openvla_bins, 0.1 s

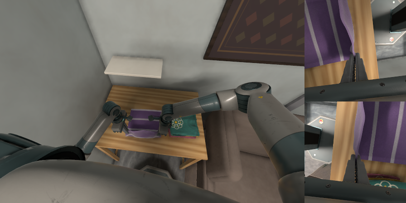R 46 219 791, -15 63 76, 12 -75 65, 3. L -173 204 793, 13 63 76, -12 77 -62, 3. Base. Head 14 54. Camera 870, 0 -58 -81

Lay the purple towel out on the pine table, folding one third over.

128 125 133 121 128 128 0 128 125 133 121 128 128 11 128 128 128 128 128
